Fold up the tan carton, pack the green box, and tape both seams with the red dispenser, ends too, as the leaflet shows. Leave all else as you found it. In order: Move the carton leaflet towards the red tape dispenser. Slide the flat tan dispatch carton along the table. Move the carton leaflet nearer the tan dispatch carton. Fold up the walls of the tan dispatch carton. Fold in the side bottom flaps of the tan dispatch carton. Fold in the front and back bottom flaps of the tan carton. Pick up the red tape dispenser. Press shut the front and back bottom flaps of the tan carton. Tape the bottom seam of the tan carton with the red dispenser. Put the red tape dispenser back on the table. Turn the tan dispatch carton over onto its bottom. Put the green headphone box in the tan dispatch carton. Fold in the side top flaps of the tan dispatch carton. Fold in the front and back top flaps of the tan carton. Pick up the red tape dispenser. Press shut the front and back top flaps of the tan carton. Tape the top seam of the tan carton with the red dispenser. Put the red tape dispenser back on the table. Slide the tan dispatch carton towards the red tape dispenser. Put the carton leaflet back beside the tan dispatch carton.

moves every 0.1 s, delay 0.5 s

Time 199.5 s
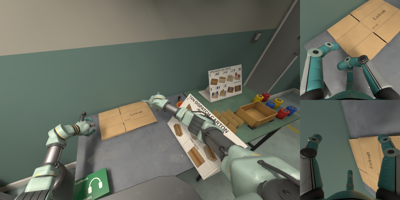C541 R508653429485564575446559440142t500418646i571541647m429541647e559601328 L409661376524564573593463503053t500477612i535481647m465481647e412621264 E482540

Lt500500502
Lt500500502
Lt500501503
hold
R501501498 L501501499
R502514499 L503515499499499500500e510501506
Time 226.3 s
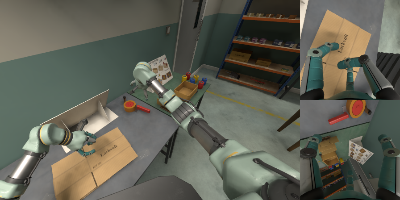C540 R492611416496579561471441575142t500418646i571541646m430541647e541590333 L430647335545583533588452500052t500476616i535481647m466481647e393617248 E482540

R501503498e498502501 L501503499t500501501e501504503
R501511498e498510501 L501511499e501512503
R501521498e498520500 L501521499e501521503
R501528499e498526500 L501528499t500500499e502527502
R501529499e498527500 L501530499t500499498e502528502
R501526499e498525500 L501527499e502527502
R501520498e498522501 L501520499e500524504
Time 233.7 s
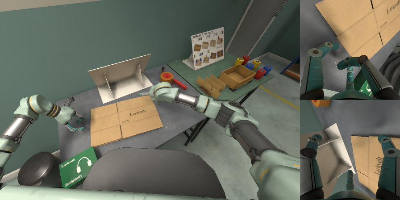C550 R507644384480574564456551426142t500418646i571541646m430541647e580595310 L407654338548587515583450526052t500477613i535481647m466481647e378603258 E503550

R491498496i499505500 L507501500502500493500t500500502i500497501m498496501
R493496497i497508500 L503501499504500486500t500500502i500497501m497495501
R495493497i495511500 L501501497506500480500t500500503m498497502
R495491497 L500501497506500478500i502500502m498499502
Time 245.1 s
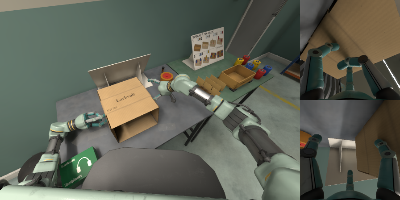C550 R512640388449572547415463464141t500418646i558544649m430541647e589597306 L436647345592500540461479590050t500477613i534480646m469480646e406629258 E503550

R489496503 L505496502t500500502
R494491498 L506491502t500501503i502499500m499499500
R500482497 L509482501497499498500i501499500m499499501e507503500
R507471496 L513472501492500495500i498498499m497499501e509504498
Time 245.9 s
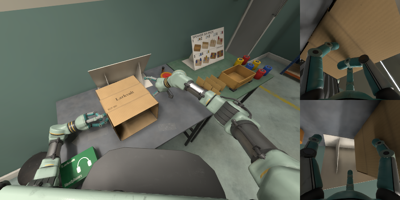C550 R507639394446572543418464457138t500418646i556537651m430541647e581594311 L436646346588501547454480586052t500477615i536481647m467481646e409631253 E503550

R527473495 L531478500473501486500
R526477495499502501500 L530482500473501486500
R526481495499502501500 L531486499473501486500e521508504
R526484495499502501500 L530489499473501486500e522508506
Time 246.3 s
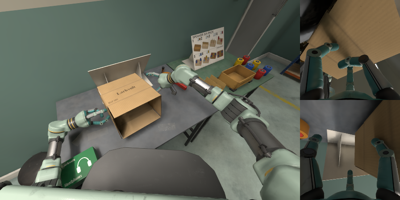C550 R512630393446572544417464457137t500418646i556536651m430541647e587590311 L441637346588501547453496588052t500478616i534479646m465480647e411633252 E503550

R527487494 L531492498473502486500
R527491495500502502500 L531496498473502486500
R527496495 L531500498473502487500
R526500495499502501500 L531503498473501487500
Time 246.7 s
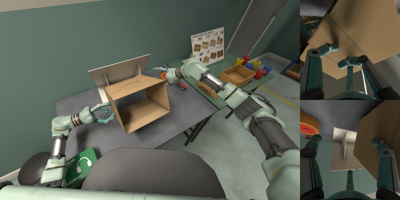C550 R522621392447572545417464458137t500418646i556536651m430541647e595585309 L450630347589501546457532584052t500477616i533479645m464480647e415635251 E503550

R526503495499502501500 L531506497473501487500
R526506495 L531509497473501487500
R526511495500502501500 L531514497472502488500e526505501
R525515495500502501500 L530518497472502488500
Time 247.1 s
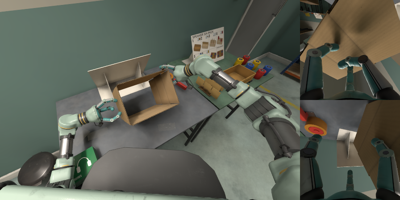C550 R532616391447572546416464460137t500418646i556536651m430541647e603583306 L459627346590500544466563570052t500477616i533480645m464480647e422637252 E503550

R520517495 L525519497477502490500
R512516496 L517517497486501494500
R504515497499501501500 L509516498
R499514498 L504515499
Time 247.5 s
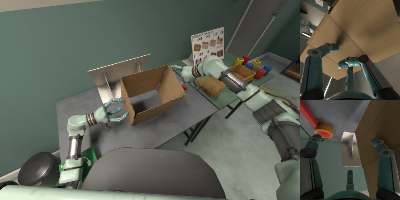C550 R542618391448572547415464461137t500418646i556536651m430541647e608583303 L469629345590500543479586546052t500477616i533480645m464480647e429639252 E503550

R501512500 L498512498
R508508503 L490507494
R516504507 L483503491t500499496i503501502m504500500
R522500509 L478500489t500499497m505500500
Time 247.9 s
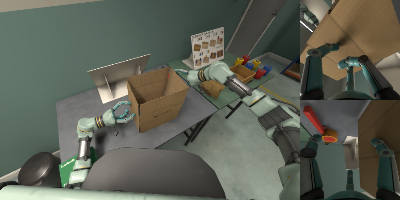C550 R550624390449572547415464462137t500418646i556536651m430541647e611586298 L477636345591500541491597520052t500478616i533480645m464480647e436640251 E503550

R521494507 L479491490510501503500i502501501m503501500
R515484505 L484475493527503509500i499500500m500501500e483496503
R510476503 L488462495544505514500t500500502m499500500e480494510
R507472503 L491454496552506517500m499500500e478492515
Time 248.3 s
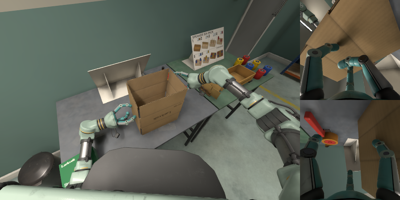C550 R552628390448572547415463463140t500418646i557542650m430541647e611588298 L477640344591500541492598519052t500477616i533480646m464480647e436641251 E503550

R506472502 L492453497555507518500t500501503e475491517
R506472502 L493452497555507518500e474489519
R506472501 L493453497554507519500e472487522
R505471501 L494455497554508520500e470484524
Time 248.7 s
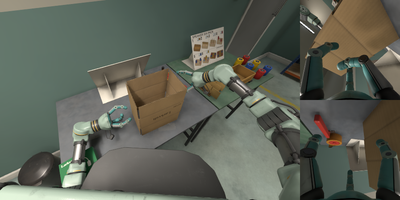C550 R558627393448571547415463463142t500418646i560546648m430541647e611586298 L470638341592499540488595530052t500476613i535480647m467480647e430640248 E503550

R504470500 L496458497552509522500t500500499e467480528
R502470500 L497462498550511525500e463475531
R501470500 L498465499548512528500t500500498e461469533
R500469499 L499466499548512530500t500500497e462465533
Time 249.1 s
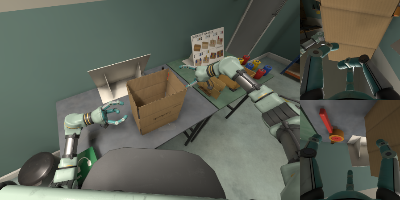C550 R561618395448571547415463463142t500418646i561546648m430541647e613581300 L468622340595497531476554581052t500477616i534480647m466481647e422637253 E503550

R500468499 L500467499548512531500t500500497e464463532
R500469498 L501467498548511531500t500500497e466462529
R500469498 L501467498547511531500t500500498e469461528
R500469498 L501467498547511530500
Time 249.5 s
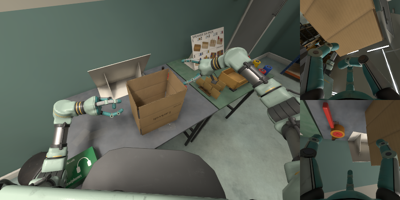C550 R563608395448571547415463463142t500418646i561546648m430541647e614576301 L466608339598506521480489597052t500477616i534480647m466481647e411630261 E503550

R500474499 L500473498539510525500
R500483499 L500483498524506515500t500500501
L500493498
Lt500500502
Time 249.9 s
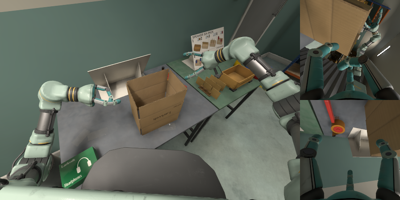C550 R563598395448572547415463463142t500418646i561546648m430541647e615571302 L466598339593532518508435575052t500477612i534480647m466481647e398618272 E503550

Lt500500502
Lt500500502
Lt500511516i492505501m485491501
Lt500517521
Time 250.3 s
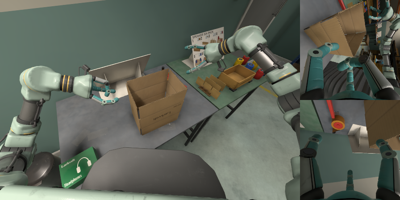C550 R563589395448572547415463463142t500418646i561546648m430541647e615566303 L466589339583549527539415535052t500477611i534480647m466481647e389606278 E503550

Lt500514515i492505501m485491500
Lt500518514i491506500m485491499
Lt500523515i490506499m487493499
Lt500524515i491505499m490494499
Lt500520509i494503499m493496499
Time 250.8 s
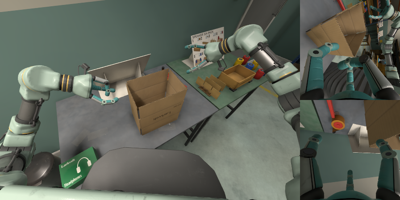C550 R563589395448572547415463463142t500418646i561546648m430541647e615566303 L466589339583549528540415534052t500479617i533481647m464479647e388606278 E503550

Lt500516504
Lt500518504
Lt500523503
Lt500523502
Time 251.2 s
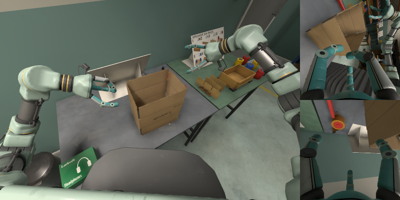C550 R563589395448572547415463463142t500418646i561546648m430541647e615566303 L466589339583549528539415534045t500502640i522488648m444468648e389606278 E503550

Lt500523500m499500500
Lt500522499
Lt500521497
R498498498496503502500t500509500i503490498m507496500 L504487501501501502500t500518496
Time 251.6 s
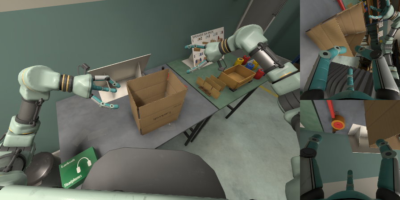C550 R563589395448572547415463463142t500418646i561546648m430541647e615566303 L466589339583549528539415534062t500526650i517490647m438464647e389606278 E503550

R495498497490507505500t500513500i500488498m510494500 L512465505503503505500t500515495
R491498496483511508500t500512500i498490498 L519447508505505508500e509458555
R490499496480513509500t500509500i493493499m508495499 L523441510506506509500e513449560
R490498496479514510500t500506500i491494500m509494500 L524445510505507510500e517449556
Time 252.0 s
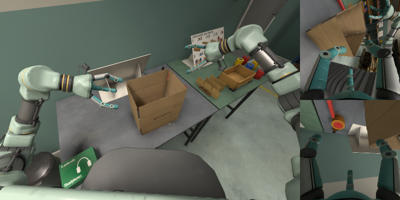C550 R563589395448572547415463463142t500418646i561546648m430541647e615566303 L466589339583549528539415534081t500555652i517490647m437464647e389606278 E503550

R490498495479514510500t500505500i490494500m509494500 L523451510506507510500
R489497495479514510500t500505500i490494500m510494500 L523458509506507510500
R489498494479514510500t500506500i490494500m510495500 L523465509506506509500
R489497495479514510500t500507500i490494500m510495500 L523473509506506509500
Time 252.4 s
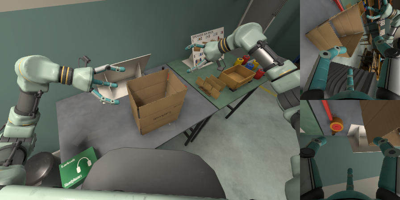C550 R561589395448574544415456473124t500430647i560535647m439536647e614564304 L469580341581552527544416531095t500575647i517490647m437464647e389599288 E503550

R490499495479514510500t500508500i490494500m510494500 L523480510506506509500
R490498496479514510500t500508500i490494500m510494500 L523487510506506510500
R489498495479513510500t500509500i490494500m510494500 L523494510506506510500
R489498495479513510500t500508500i489494500m511494500 L523501510506506510500
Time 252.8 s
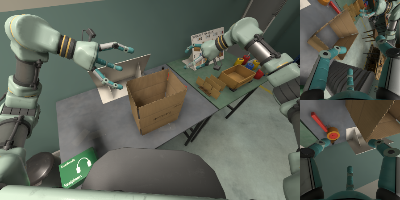C550 R558589393445577533419442501103t500437647i549529647m449529647e610560307 L477563344576560524557420521096t500576646i517490647m437464647e395581305 E503550

R489499495480513510500t500511500i491495500m511494500 L523508510506507509500
R490499495480514510500t500512500i495497500m505497500 L523514509506507509500
R489498495479514510500t500512500i497498500m504497500 L523521509506506509500
R489498495479514510500t500505500 L523528509506506510500e520504509
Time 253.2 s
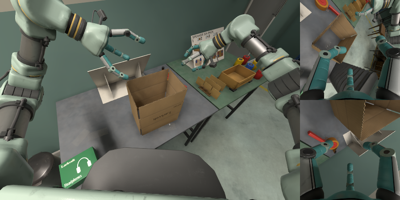C550 R554589392441577523429436530079t500447647i538522647m460523647e606557311 L485556348571567523567426511096t500576646i517490647m437464647e402568314 E503550

R489498495479514510500t500506498i490494497m511494497 L523535510506506510500e521510508
R490499494479514509500t500504500i499500500m501500500e485507507 L523542510506506509500
R490499494479514510500t500507499i494496498m507496498e486511506 L523549510506506509500
R491499495483511508500t500513496i488493494m513493494e486513504 L520553504505505508500
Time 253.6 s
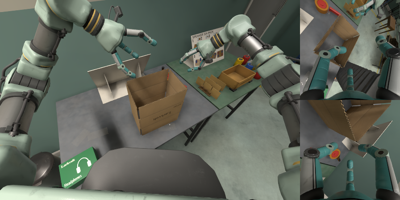C550 R550589390434574514443439556054t500459647i527516647m472516647e602556313 L493558352564574522575434501096t500576646i517490647m437464647e408563319 E503550

R494500496490507505500t500501501i504502501m497502501 L515554494
Rt500497501m493504502 L514547484
L516535477
R499498497 L522521474
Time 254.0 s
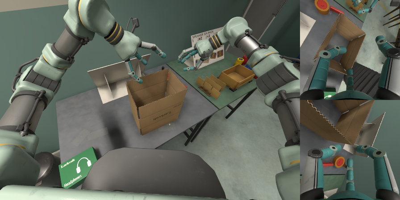C550 R546588389428569507461451578039t500467646i522512645m478513646e598557315 L501570356557579523582444490096t500576646i517490647m437464647e415565322 E503550

L528509472
L520494476
L501477483
L480466494
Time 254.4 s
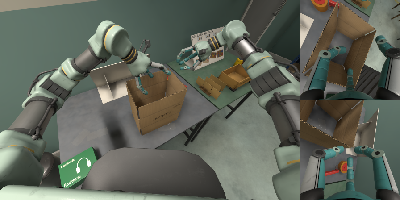C551 R544588388424564505473462588035t500472646i521512645m479512645e596560315 L507589356552582523586451485096t500576646i517490647m437464647e418574321 E503550

L467466503e477483497
L461476512
L458486520
L456494526
